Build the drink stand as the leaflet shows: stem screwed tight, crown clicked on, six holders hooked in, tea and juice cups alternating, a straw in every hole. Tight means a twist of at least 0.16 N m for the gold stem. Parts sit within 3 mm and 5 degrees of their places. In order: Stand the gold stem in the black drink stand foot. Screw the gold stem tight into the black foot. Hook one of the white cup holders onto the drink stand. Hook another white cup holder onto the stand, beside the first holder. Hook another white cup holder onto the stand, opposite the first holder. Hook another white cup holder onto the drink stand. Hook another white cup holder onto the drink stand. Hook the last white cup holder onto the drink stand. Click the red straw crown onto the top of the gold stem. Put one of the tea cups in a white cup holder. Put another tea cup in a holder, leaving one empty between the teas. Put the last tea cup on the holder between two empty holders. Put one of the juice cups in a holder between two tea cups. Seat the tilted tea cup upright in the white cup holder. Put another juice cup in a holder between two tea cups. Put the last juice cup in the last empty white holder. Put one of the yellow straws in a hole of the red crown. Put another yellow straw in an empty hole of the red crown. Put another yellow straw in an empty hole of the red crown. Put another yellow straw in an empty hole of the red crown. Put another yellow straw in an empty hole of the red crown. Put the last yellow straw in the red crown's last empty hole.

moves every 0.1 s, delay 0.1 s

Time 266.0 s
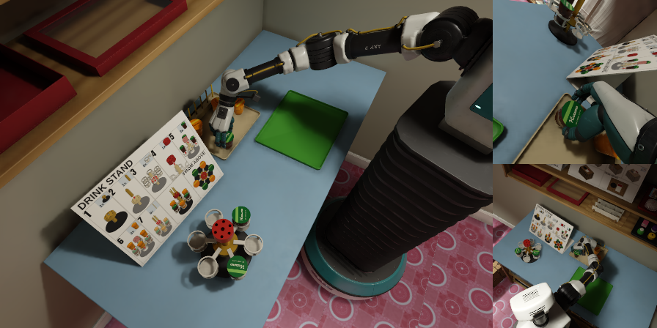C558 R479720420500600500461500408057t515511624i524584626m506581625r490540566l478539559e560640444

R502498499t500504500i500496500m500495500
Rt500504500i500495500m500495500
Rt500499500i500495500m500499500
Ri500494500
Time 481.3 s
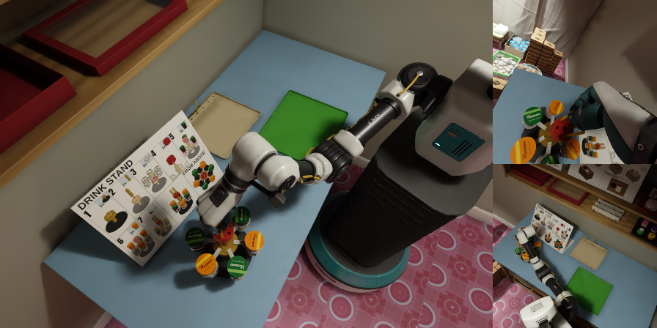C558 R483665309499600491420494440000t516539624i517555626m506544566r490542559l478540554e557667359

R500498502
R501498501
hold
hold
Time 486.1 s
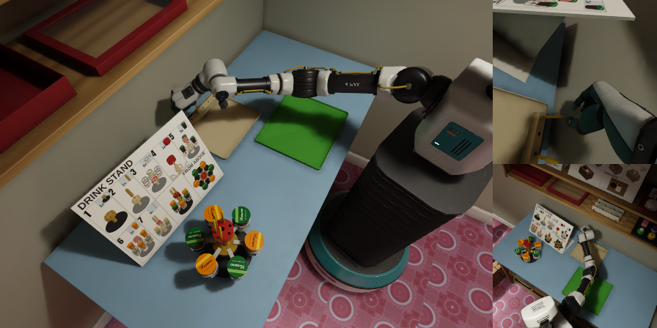C558 R436702439465588532420490441006t515532625i516562626m507544574r490540566l479539559e551671443

R500504501
hold
hold
R503497500
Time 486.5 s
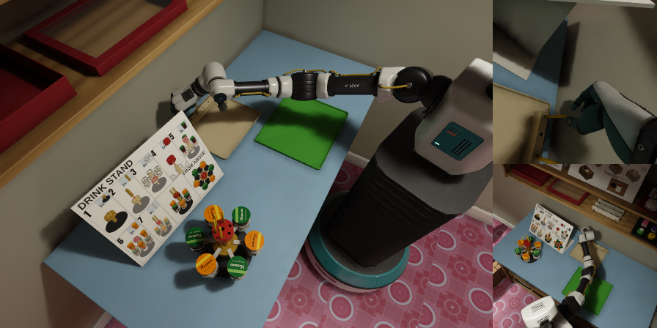C558 R435705439465588532421490440006t515532625i516562626m507544574r490540566l479539559e551672441

hold
hold
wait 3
R503497500
hold
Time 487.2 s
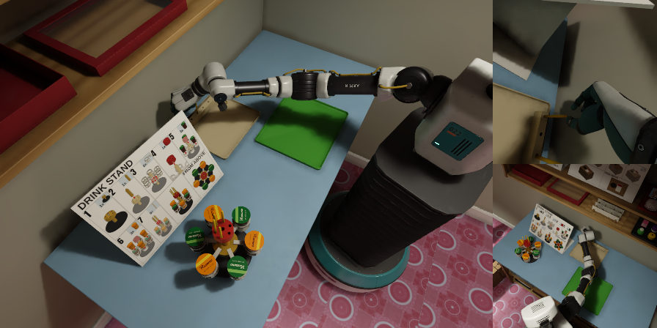C558 R436705439465588532421490440006t515531625i516562626m507544574r490540566l479539559e551672441

R503497500
hold
hold
R502502502
R502507504
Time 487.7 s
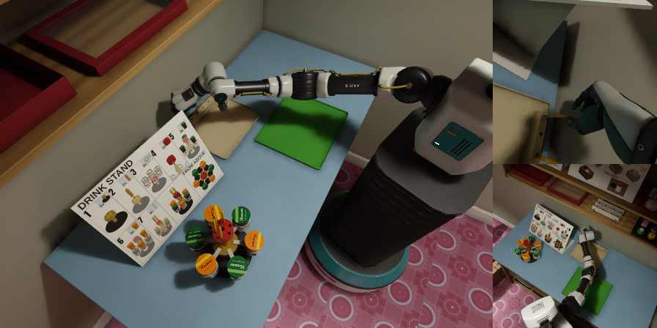C558 R436704439465588532421490440006t515532625i516562626m507544574r490540566l479539559e551672441

R502510503
R503510502
R503507500
R503505500
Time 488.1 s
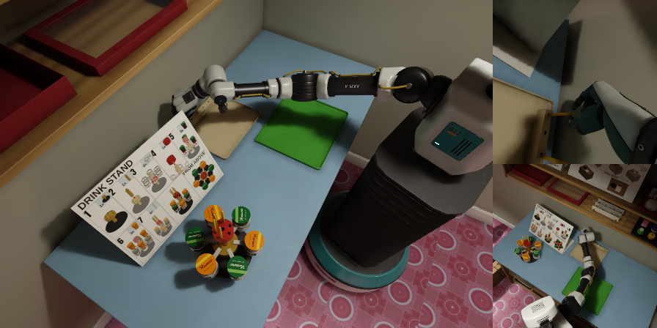C558 R436709440465588532421490440006t515531625i516562626m507544574r490540566l479539559e551673441

hold
hold
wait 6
R502498501t500506500i501493500
hold
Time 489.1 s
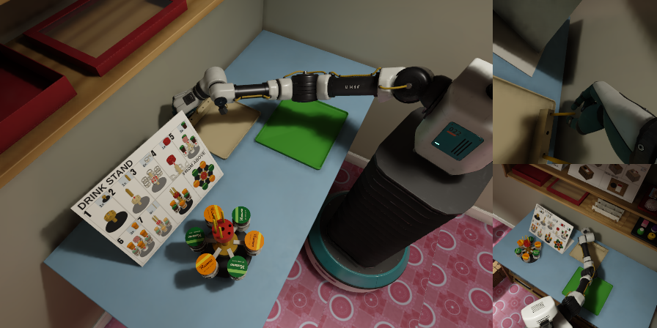C558 R436710440465588532421490440006t515531625i516562626m507544574r490540566l479539559e551674440

Rt500506500i501492500
Rt500505500i501493499
R503498500t500505500i500495499
Rt500503499
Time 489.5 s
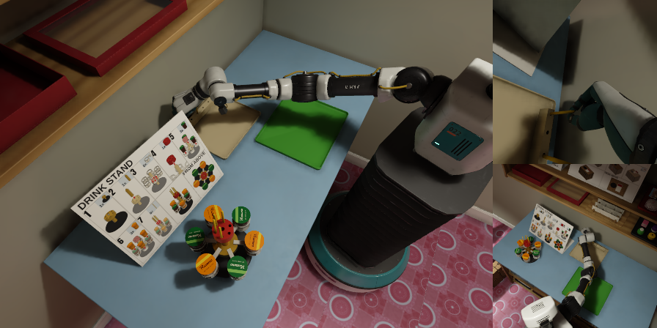C558 R436710441465588532421490440000t515538625i517553626m507544574r490540566l479539559e551674440

Rt500505498i501493498m500500499r500500499l500500499
Ri501493498m500500497r500500497l500500498
Rl500500497
Rm500500497r500500497
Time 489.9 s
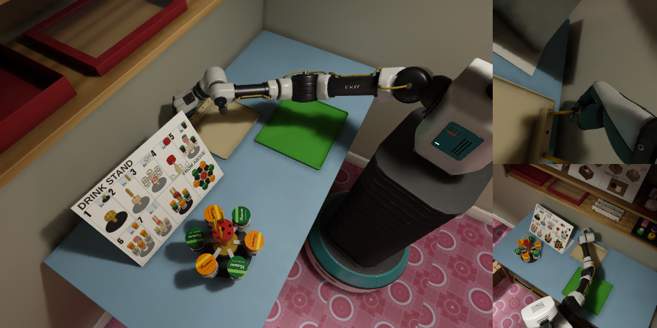C558 R436711441465588532421490440000t515541624i517550625m507544573r490540565l479539558e551674440

Rm500500497r500501498l500501498
hold
Rr500501499
hold
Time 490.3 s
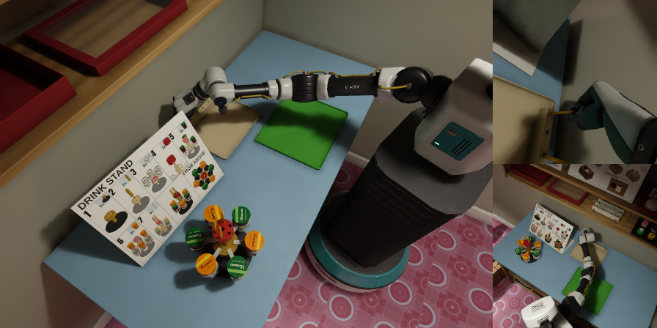C558 R436711441465588532421490440000t514540624i517550625m507544569r490541561l478540555e551674440

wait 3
Rt501502500i500499500m500500502r500500502l501500501
Rt501499500i500502500m500500504r500499503l500500502
Rt500489500i498513501m500500504
Rt501492500i498514501m500500503r500500502l500500502
Ri498511500r500500502
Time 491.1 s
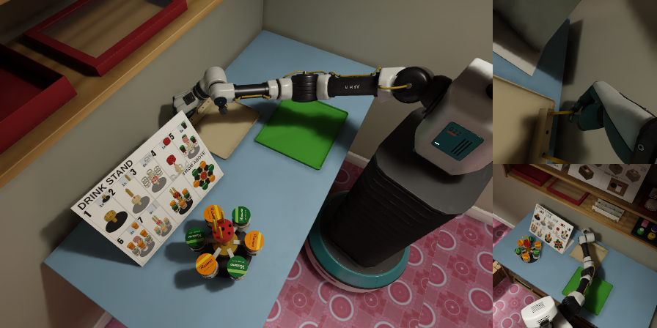C558 R436711441465588532421490440000t515537625i516553626m507544572r491540564l478540557e551674440

Ri500503499
Rm500500501l500499501
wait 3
R503497498
R505497496
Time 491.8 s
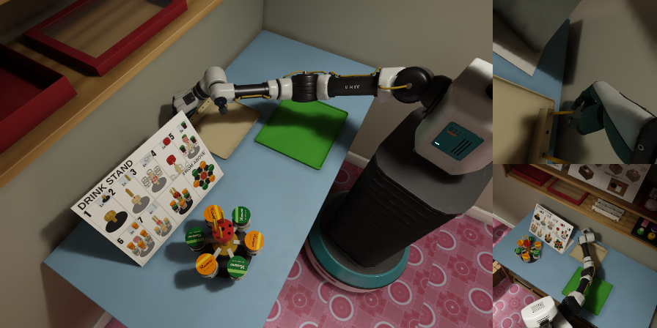C558 R436711441465588532421490440007t515531625i516562625m507544574r491540566l478539559e551674440

R506498495
hold
hold
hold
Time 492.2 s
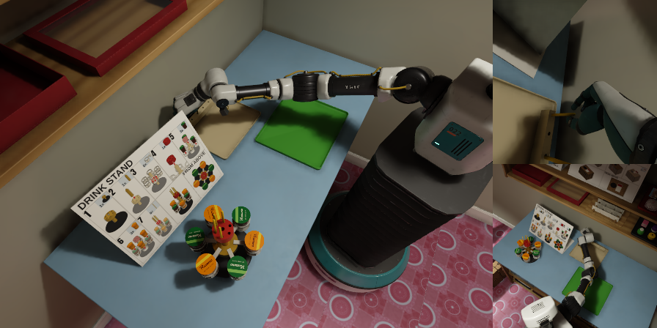C558 R437711439465588532421490440007t515531625i516562625m507544574r491540566l478539559e552674442

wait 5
R505497500
R506497500
hold
hold
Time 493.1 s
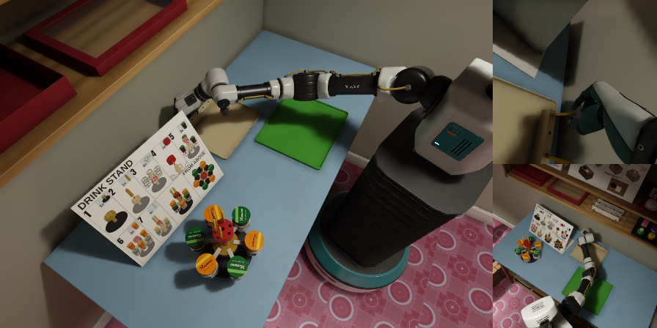C558 R437711439465588532421490440007t515531625i516562625m507544574r491540566l478539559e553674443

R503497499
hold
hold
R502498500
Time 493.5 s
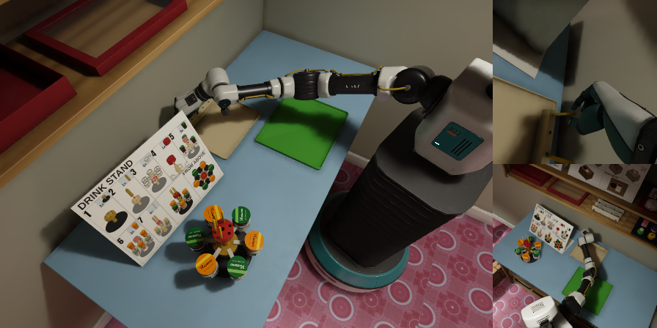C558 R438710439465588532421490440007t515531625i516562625m507544574r491540566l478539559e553674444

hold
hold
hold
Rt500506500i500496500
hold
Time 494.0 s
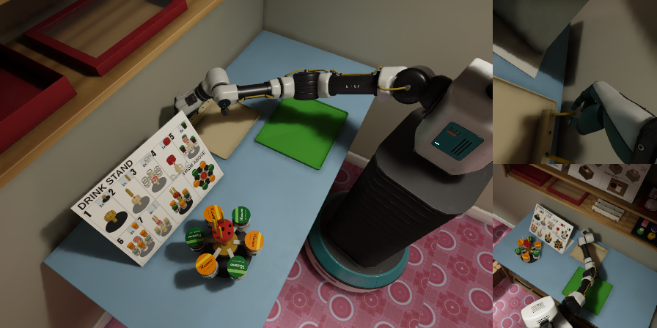C558 R438710439465588532421490440007t515531625i516562625m507544574r491540566l478539559e553674443

Rt500506500i501495500
Rt500506500i501495500
Rt500505500i501495500
Rt500502499i500499499
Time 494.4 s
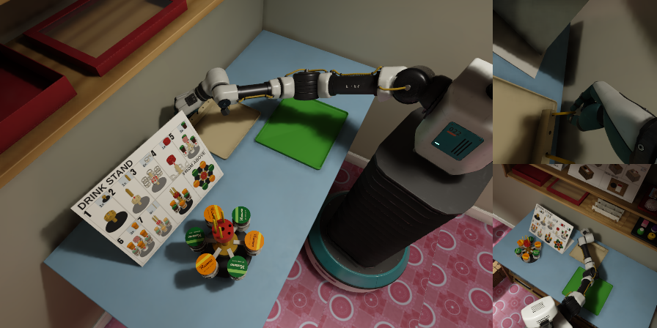C558 R438710439465588532421490440000t515538625i516557626m507544574r491540566l478539559e553674443

Rt500505498i500495498m500500498r499500499l501500499
Rt501506498i501494498m500500497r500500497l501500497
Rt500506498m500500497r500500497
Ri501494498m500500497r500500497l500500497
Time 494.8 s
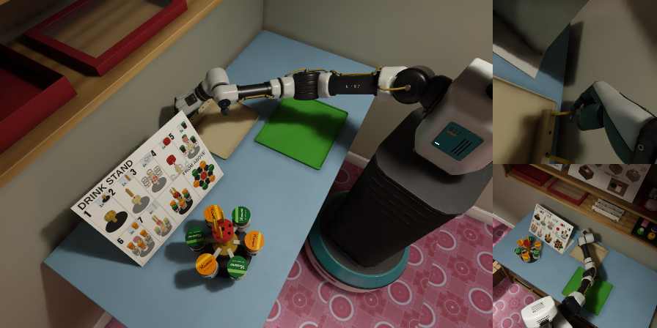C558 R438710439465588532421490440000t515539625i516556625m507544573r490540564l479539558e553674443

Rm500500497r500500497
Rm500500497l500501498
Rm500500497r500501498
R502497500
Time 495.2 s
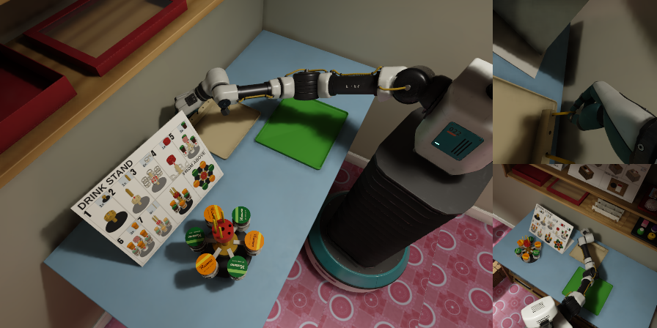C558 R438710439465588532421490440000t515539624i516556625m507544568r490540560l479540554e553674443

R503492500
R503486499
R504479499
R504474499
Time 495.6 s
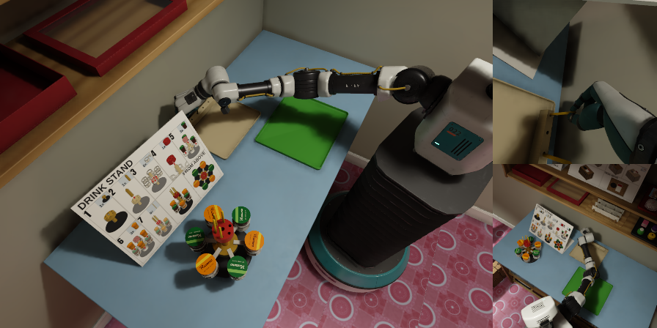C558 R438708439465588532421490440000t515539624i516556625m507544567r490541560l479540554e553673444

R503469500
R503465500
R503456499
R505449497
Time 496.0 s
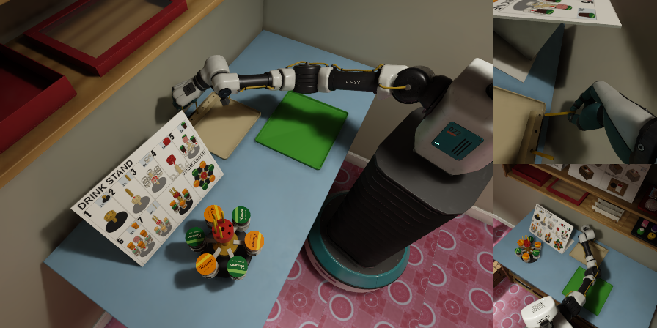C558 R438696439465588532421490440000t515539624i516556625m507544567r490541560l479540554e552669447

R509444490
R516446482
R523452472500499500500
R528460465499498500500
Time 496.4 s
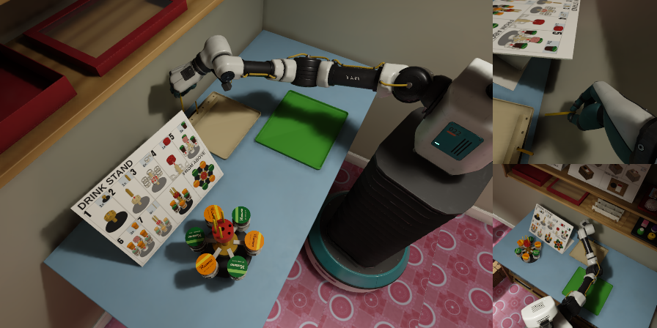C558 R442675434464588532421490440000t515539624i516556625m507544567r490541560l479540554e551663448

R532468459
R533471456500498500500
R533476454500497499500
R532478452499496499500
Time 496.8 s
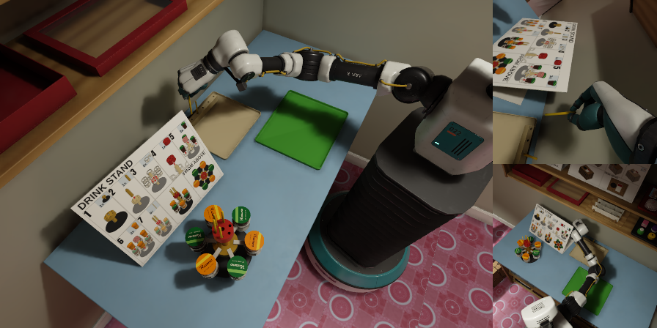C558 R454663418463588531423490438000t515539624i516556625m507544567r490541560l479540554e552659452

R530482450499494499500
R529485448500492500500
R527490446500490499500
R525494446500488499500
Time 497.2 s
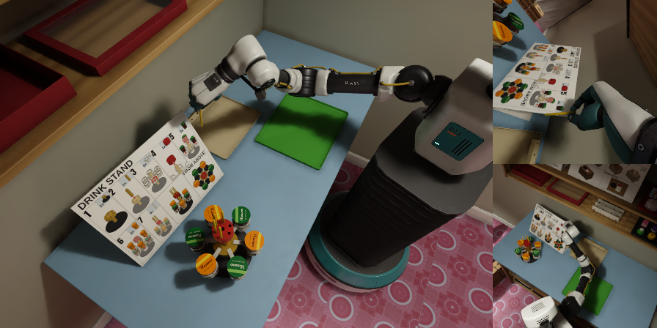C558 R465656398461588527428489431000t515539624i516556625m507544567r490541560l479540554e548667439

R523498445500486499500
R521501444500485500500
R520503444499484500500
R519504444499483499500
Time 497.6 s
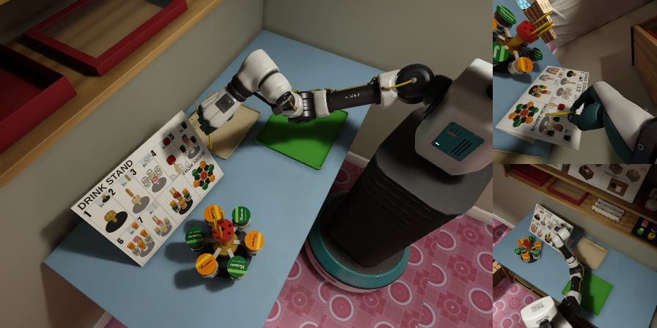C558 R473656375457588519443490418000t515539624i516556625m507544567r490541560l479540554e545676419

R518502444500483499500
R518501443500482500500
R517499442500481500500
R517498444500481500500
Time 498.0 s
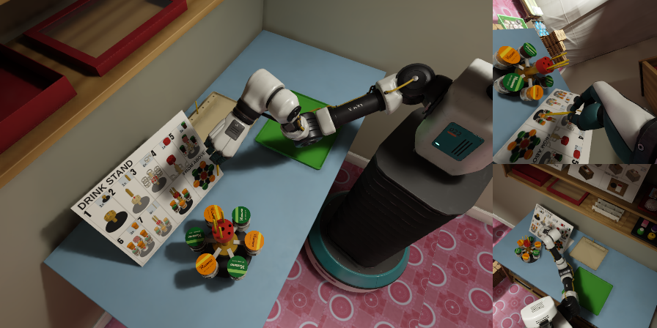C558 R480658352454589508464490407000t515539624i516556625m507544567r490541560l479540554e547680398

R515495444500480500500
R515493444500480501500
R513490447500480501500
R512491451499482501500
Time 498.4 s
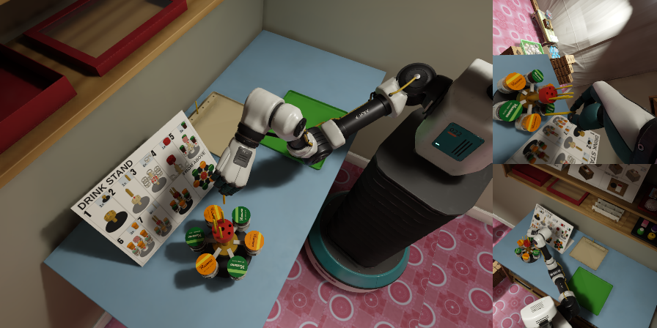C558 R485657329454588496491490401000t515539624i516556625m507544567r490541560l479540554e550677379

R510493460499485501500
R509496469499488501500
R506500481500492501500
R503504491
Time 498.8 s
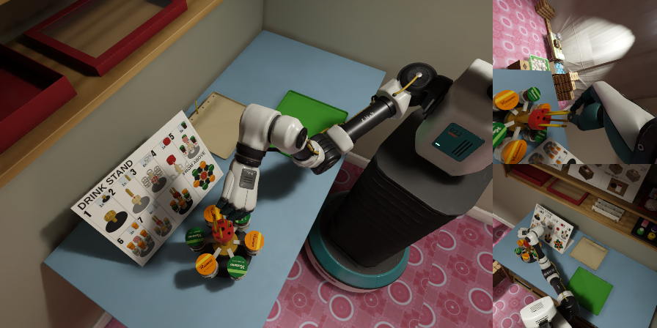C558 R489655314454588486511490401000t515539624i516556625m507544567r490541560l479540554e553671368

R502504497
R501501499499500500500
hold
hold
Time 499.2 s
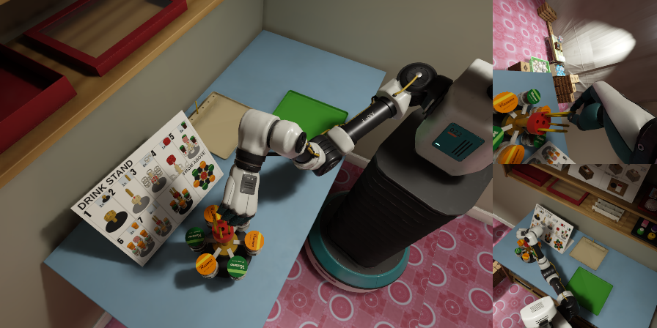C558 R489656312454588485512490401000t515539624i516556625m507544567r490541560l479540554e554672367

hold
hold
hold
R502499501
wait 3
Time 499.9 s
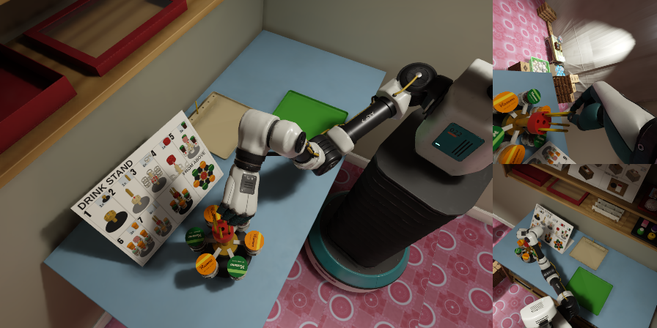C558 R489657313455588485512489401000t515539624i516556625m507544567r490541560l479540554e554672368

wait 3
R500498499501500499500
R498499498503500496500
R496499497504500494500
R497500497503500495500
R499502498
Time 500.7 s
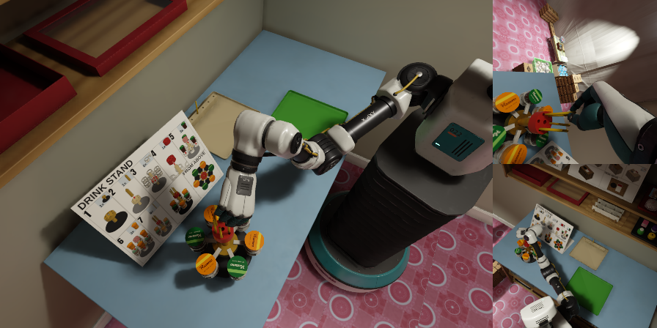C558 R488657312459590488512492401000t515539624i516556625m507544567r490541560l479540554e553668366

R501504500
R502505501
R502504501
R502504500
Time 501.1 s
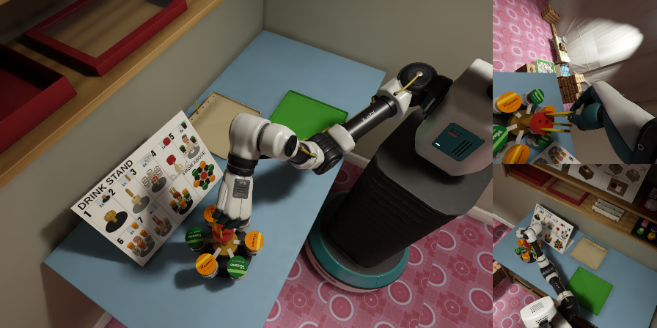C558 R487659312461591489512493401000t515539624i516556625m507544567r490541560l479540554e553668366

R503504500
R504504500
R504504500
R504504500
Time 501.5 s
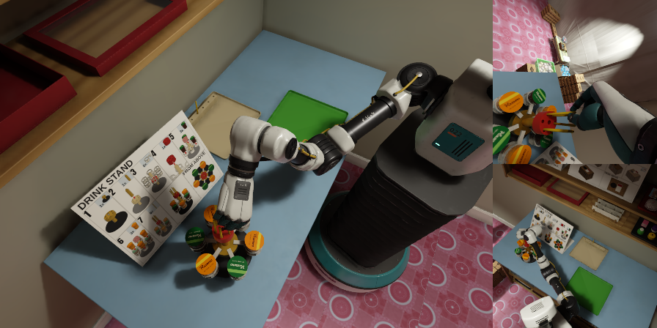C558 R488661312460591489512493401000t515539624i516556625m507544567r490541560l479540554e553670367

R504504500
R504504500
R503503500
R502502500
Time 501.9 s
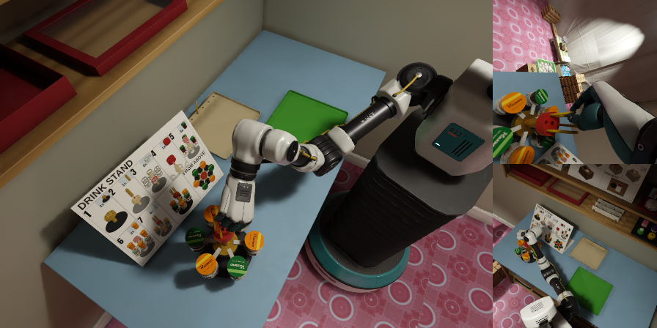C558 R488664312460591489512493401000t515539624i516556625m507544567r490541560l479540554e554673367

R501501500
hold
hold
R500499500
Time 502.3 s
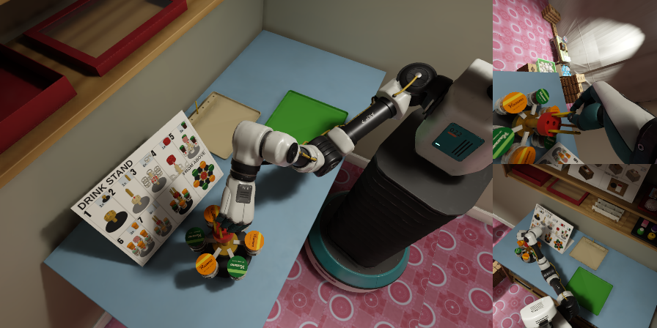C558 R488665312461591489512493401000t515539624i516556625m507544567r490541560l479540554e554673368

R499499500
R498498500
R499498500
hold
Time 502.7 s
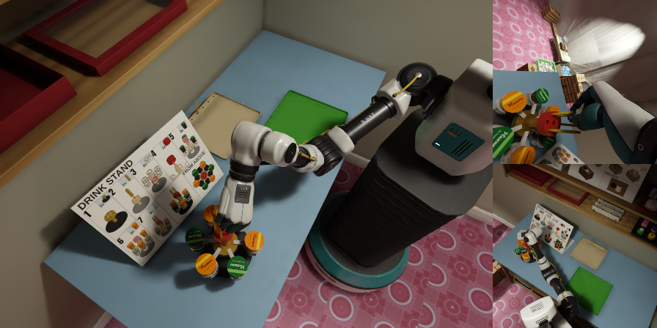C558 R488665312461591489512493401000t515539624i516556625m507544567r490541560l479540554e554673368

hold
Rt500501499i501497499l501500500
Rt499498500i500501500
Rt499498500
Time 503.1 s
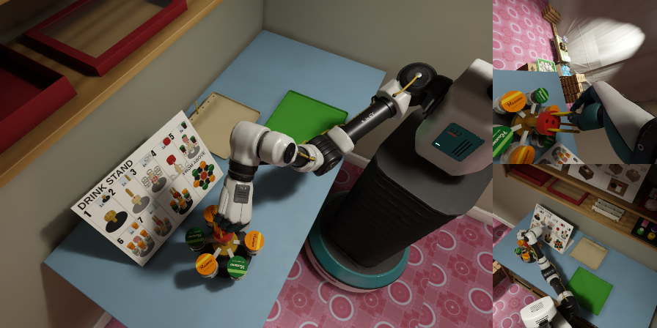C558 R487665312461591489512493401000t515539624i516556625m507544567r490541560l479540554e554673368

Rt499498500i499501500
Rt499500500i500501500
Rt500501500
hold
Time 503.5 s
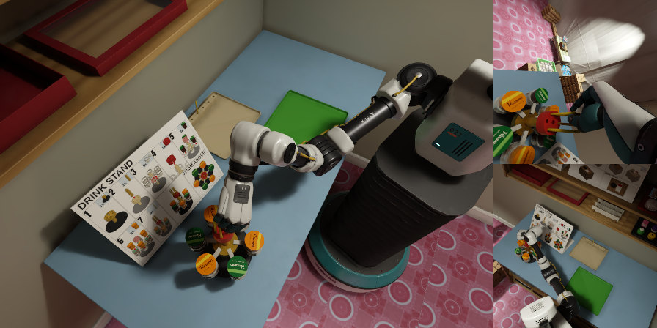C558 R487665312461591489512493401000t514537624i516557625m507544567r490541560l479540554e554673368

hold
Ri501501500
hold
hold
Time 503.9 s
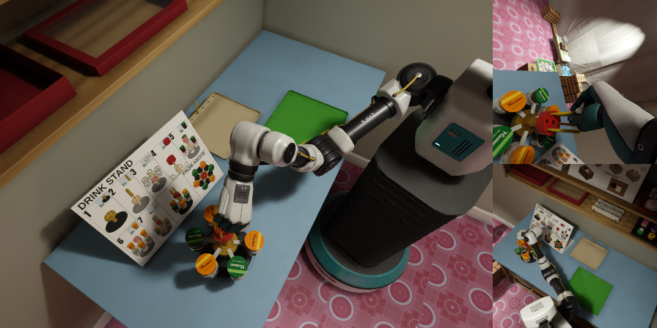C558 R487665312461591489512493401000t514538624i517558625m507544567r490541560l479540554e554673368

hold
R501487500t501494500i498504500m499500507r500499505l500499505
R501476502499501500500
R501471511499505499500
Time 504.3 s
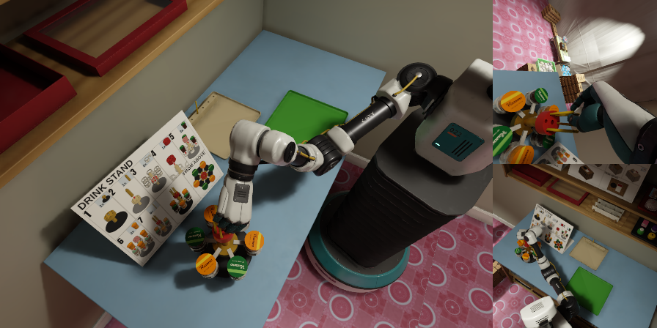C558 R487663312460591489512493401002t515535624i516560625m506543571r491540563l479540557e554672368

R501478524499510498500m500500502r500500502l500500502
R501490535499515497500t500499500
R500503542499518496500
R500510544499519496500
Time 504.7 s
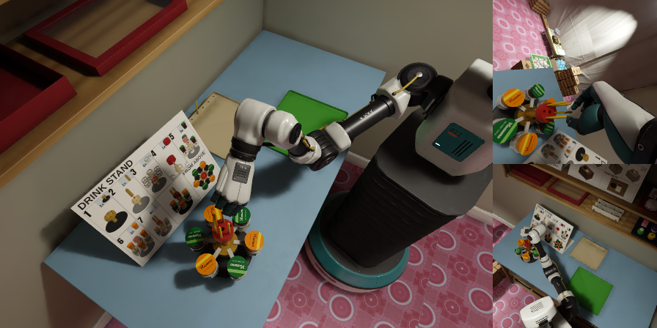C558 R487656322462592493496491400006t515532624i515562625m506543574r491540565l479539560e551670371

R499510545499519496500
R499509545499519496500
R498508546499519496500
R496507546499519497500
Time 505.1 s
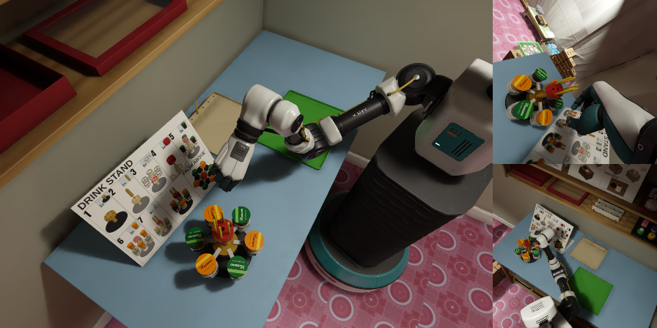C558 R486661340466594501470490405006t515532624i515562625m506543574r491540566l479539560e549679385

R493506546499519497500
R490504547499519497500
R488503547498519497500
R486501547498519497500
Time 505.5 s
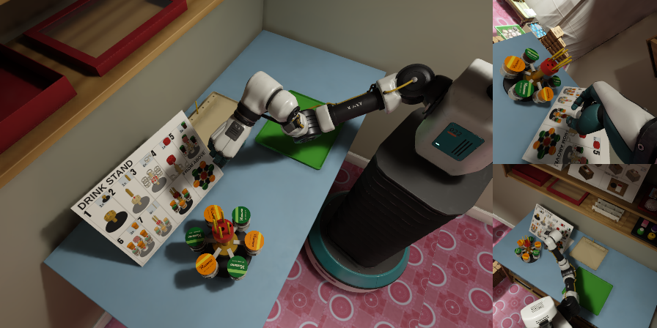C558 R483664359472596507446490417006t515532624i515562625m506543574r491540566l479539560e548682403

R484500548498519498500
R481498549498519498500
R480498549498519498500
R478496550498519498500
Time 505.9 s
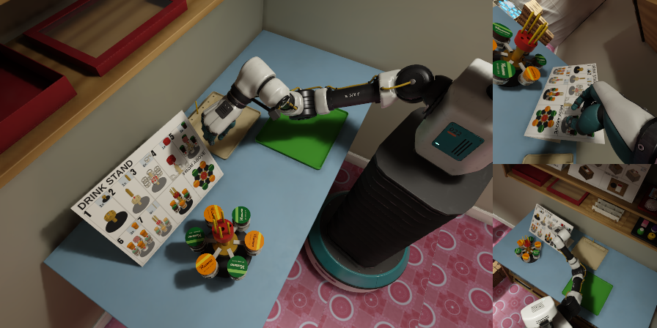C558 R475665379477597511426490434006t515532624i515562625m506543574r491540566l479539560e547678423

R478496549498519499500
R478496549498520499500
R478496549498520499500
R478497550498519499500
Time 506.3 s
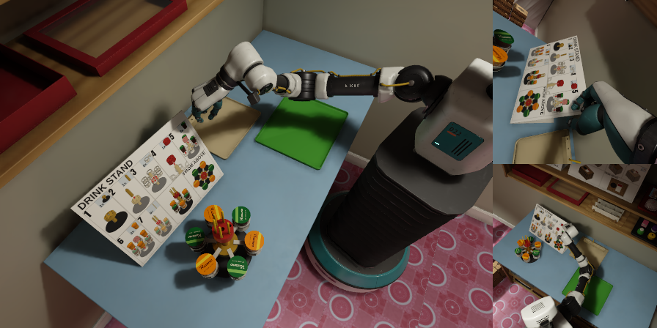C558 R466664399483598513410491457006t515532624i515562625m506543574r491540566l479539560e548670437

R478499550497519500500
R479503550497519500500
R481508548497519500500
R483516547497519500500
